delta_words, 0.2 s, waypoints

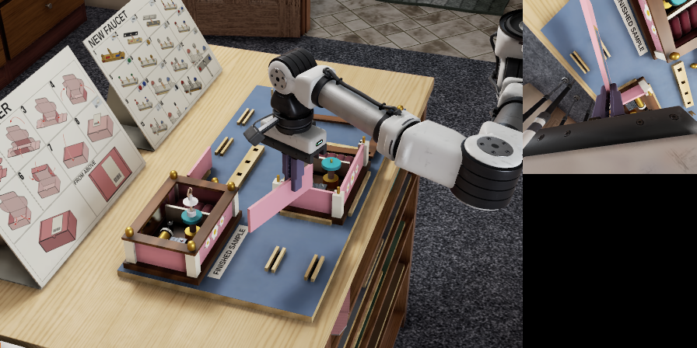R 35 906 1269, 0 100 0, -76 0 65, 4. Base. Camera 1060, -1 57 82, 100 2 0

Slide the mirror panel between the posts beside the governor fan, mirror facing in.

R left 1 up 1 away 20 cw 19 close 4
